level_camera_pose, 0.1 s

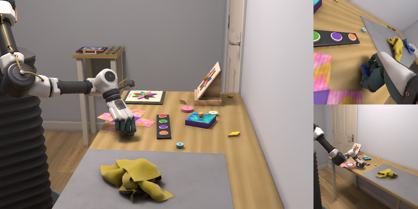R -121 569 1262, 0 100 0, 61 0 -79, 10, tips 17 29 107, 18 64 108, 7 44 68, -10 40 61, -21 40 55. Base. Camera 568, 0 33 94, 100 1 0
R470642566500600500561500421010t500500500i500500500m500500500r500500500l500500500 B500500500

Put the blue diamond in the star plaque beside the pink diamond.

R469637569501600501565500424000t500506498i501493497m500500498r500500498l500500498
